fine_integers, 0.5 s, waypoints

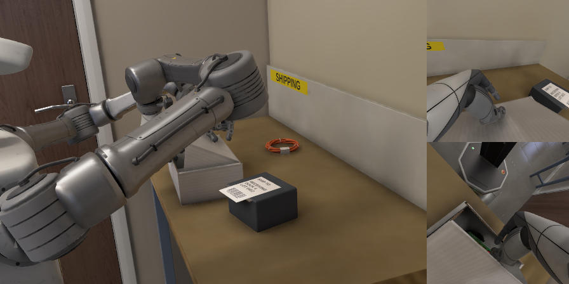R 522 124 95, 74 3 -68, -65 31 -70, 1, tips 17 39 133, 17 65 135, 7 47 78, -11 44 69. L 633 78 121, -25 -56 -79, -92 40 1, 7, tips 16 -37 133, 16 -73 136, 7 -47 80, -11 -44 71. Base. Camera -45 -881 506, 53 78 -32, 81 -59 -9
52231,12358,9491,-14211,19225,-5919,93,1679,3902,13263,1708,6515,13481,671,4715,7842,-1063,4392,6948,63342,7848,12079,13938,-21233,4735,722,1640,-3663,13263,1606,-7312,13578,710,-4697,7965,-1080,-4354,7107,0,0,0

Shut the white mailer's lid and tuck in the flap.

51325,12566,9793,-14195,19208,-5911,901,1480,3210,13361,1605,6939,13487,671,4717,7944,-1061,4391,6958,63122,7945,11139,14050,-21128,4661,4097,1019,-220,13439,1591,-7330,13568,704,-4709,7988,-1079,-4331,7087,-4,5,1
